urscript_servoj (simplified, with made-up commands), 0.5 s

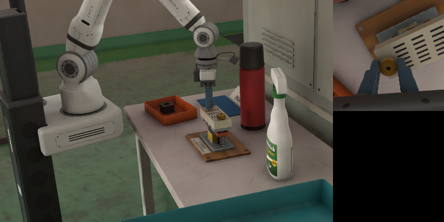R joints 45 22 117 0 41 168, 383 -322 928, 0 0 -100, -54 -84 0, 26. Torso joints 481. Camera -471 -1783 1553, 40 84 -36, 89 -46 -8
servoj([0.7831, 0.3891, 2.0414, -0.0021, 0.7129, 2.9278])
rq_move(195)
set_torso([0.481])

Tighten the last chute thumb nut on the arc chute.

servoj([0.7826, 0.3922, 2.0399, -0.0018, 0.7188, 2.5490])
rq_move(160)
